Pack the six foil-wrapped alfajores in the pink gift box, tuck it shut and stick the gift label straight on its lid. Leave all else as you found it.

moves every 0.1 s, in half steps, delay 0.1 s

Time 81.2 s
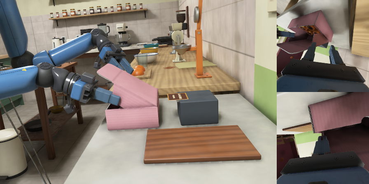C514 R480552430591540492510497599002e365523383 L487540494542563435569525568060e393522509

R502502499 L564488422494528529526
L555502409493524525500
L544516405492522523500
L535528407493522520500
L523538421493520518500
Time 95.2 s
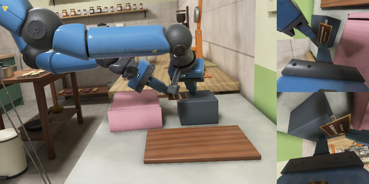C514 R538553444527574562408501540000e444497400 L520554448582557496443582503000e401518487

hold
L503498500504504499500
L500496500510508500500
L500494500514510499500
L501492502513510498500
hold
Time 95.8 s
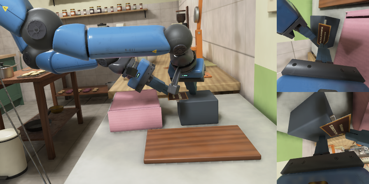C514 R538553444527574562408500540000e444497400 L520554448582558496443581513000e401518487

L501492502
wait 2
L500492503
hold
L500490503
hold
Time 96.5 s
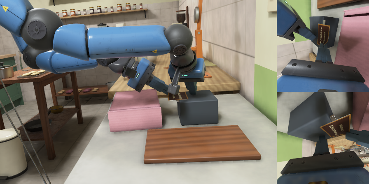C514 R538553444527574562408500540000e444497400 L520553448581558496443581515000e401518487

hold
hold
hold
hold
hold
hold
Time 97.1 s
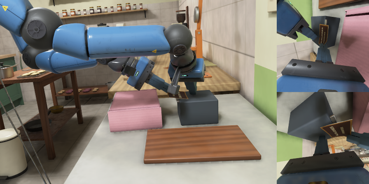C514 R538553444527574562408501540000e444497400 L520552448582557495444581515000e401518487

R498492501 L497488500496498501500
R496474501 L490472500491494502500
R483460498500496500500 L479464505490492500500
R462462493502494499500 L466464511490492500500
R434476489502490499500 L450470517493492500500
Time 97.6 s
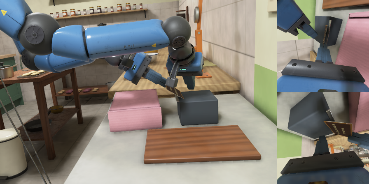C514 R534547443526574562407500538000e439502400 L516545449582557495443582506000e397520489

R409492485503486500500 L438480524496492501500
R398500481504482499500 L430494530497494500500
R394502479504482499500 L427502532
R394502482504482499500 L429506532500496500500
R400502482504484499500 L434508529
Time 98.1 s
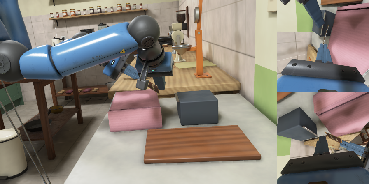C514 R508546438517572567403500524000e418516396 L497543457582557498443582501000e380524497

R422502486503486500500 L447510522500496500500
R446502491503490500500 L462508516
R474502495 L482504509
R493502498501498502500
hold
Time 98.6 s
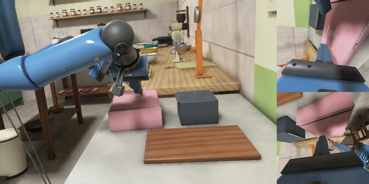C514 R495547436512571570401500517000e409520395 L488545461582557499443582500000e372525502

hold
R500502513 L500516500498504504500
R499506528 L500532500494506509500
R498510541500498500500 L497534500494504519500
R499512548 L494526499496504528500
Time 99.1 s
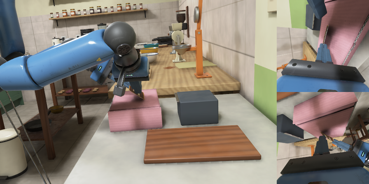C514 R495548441511570570401500516000e409519396 L488550461577563496437577500000e373525501

R499516548 L494522499498502534500
R499522546 L494520499501500534500
R500522537 L494516499501500532500
R500520527 L496512498500500527500
R498516514 L497508500500500517500
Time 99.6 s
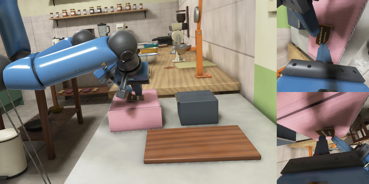C514 R495553452511571570401500516000e410519399 L487555460555583494417556500000e383524497

R498514504
R500512500
R500508500
R500508500
L500500500501500502513
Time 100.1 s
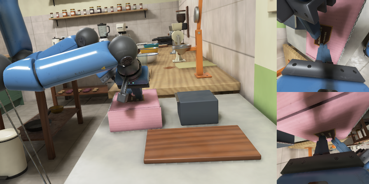C514 R495556453511570570401500516000e409519399 L487556460553584494416554500000e385524496

hold
hold
hold
L500498500
R500504500
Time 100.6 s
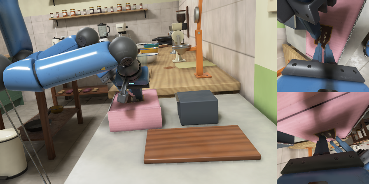C514 R495556453511570570401500516000e409519399 L487556460553585495415553500013e385524496

L503498500
hold
L503500500
hold
hold
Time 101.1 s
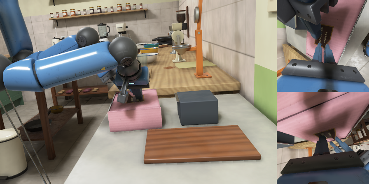C514 R495556453511570570401500516000e409519399 L487556461553585495415553500013e385523496

L493488500
R500502497 L488478501499500498500
R501490492 L499482496501498492500
R500474483498500501540 L511492492505496486500
R499460468500500500540 L516504491508496487500
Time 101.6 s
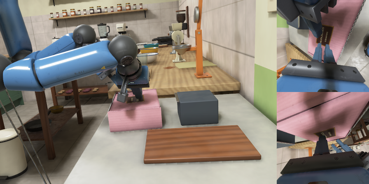C514 R495553451511571570401500516000e409519399 L487552460558582497418558500013e384524496

R500456453500500500540 L512516493506496491500
R499456436500500500540 L508520497502498493500
R500458423500500500540 L502520499
R499464418500500500530 L498514501
R501466424
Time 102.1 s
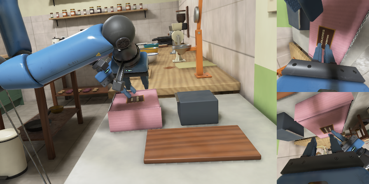C514 R495542433512571570401500516059e410519394 L489556459562578500422562500012e383524496

R500474440
R502484459
R502492479
hold
hold
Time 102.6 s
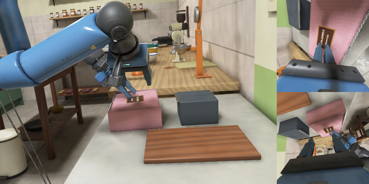C514 R495538423511571570401500516060e412518391 L489556459562578500422562500012e383524496

hold
hold
L498486501
L495466506500500500540
L484450519501500494540
R498498501 L470446537501500492540
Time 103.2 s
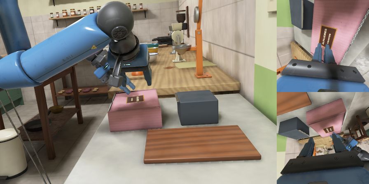C514 R495538423511571570401500516060e412518391 L487550461563577500423563500013e381524497

L459442553500500487540
L456444558501500484540
L463456547500500487500
L474470532498500491500
L489486516
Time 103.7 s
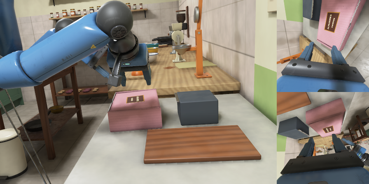C514 R495538424511571570401500516060e412518391 L477537473571570499430571500060e367525504

L498496504502498499500
hold
hold
hold
hold
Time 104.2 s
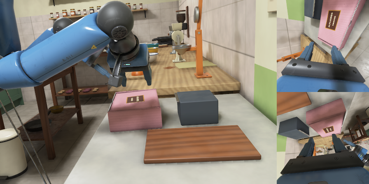C514 R495538423511571570401500516060e412518391 L477537474572570500430572500060e367525504

L500500500
hold
hold
hold
hold
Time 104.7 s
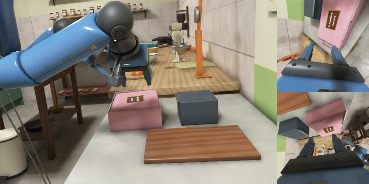C514 R495538423511571570401500516060e412518391 L477537474572570500430572500060e367525504

hold
hold
hold
hold
hold
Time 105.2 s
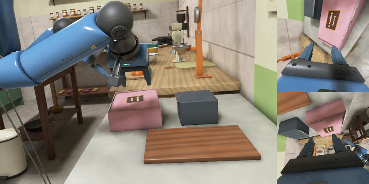C514 R495538423511571570401500516060e412518391 L477537474572570500430572500060e367525504

done
